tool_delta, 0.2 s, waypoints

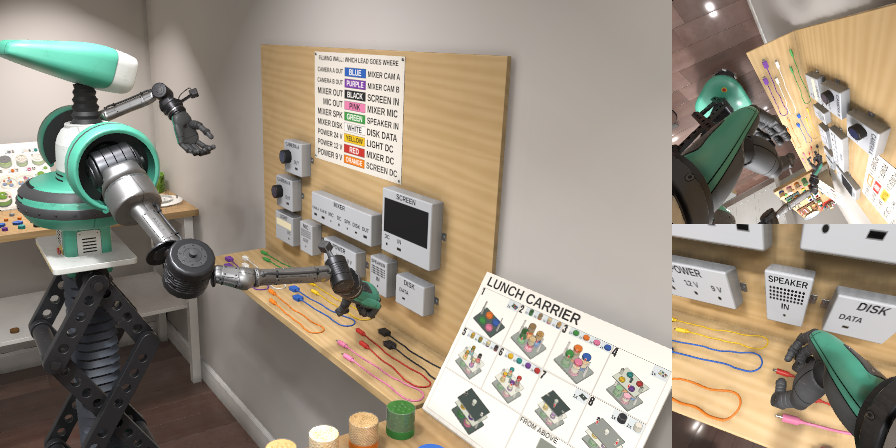R 47 670 1548, -25 85 46, 87 -1 49, 17, tips 16 23 107, 17 67 108, 6 44 75, -10 40 66, -21 39 60. L -380 329 2045, 77 21 -60, 5 -96 -27, 20, tips 15 -29 124, 21 -64 125, 4 -65 125, -12 -65 122, -28 -67 109. Base. Camera 737, 0 28 96, 100 -1 0

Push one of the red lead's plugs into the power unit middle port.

R482504528499499500494t501504500i500496499m500500499r500500500l500500500 L500500499500500500499t500500500i500501500m500500500r500500500l500500500 B500500500
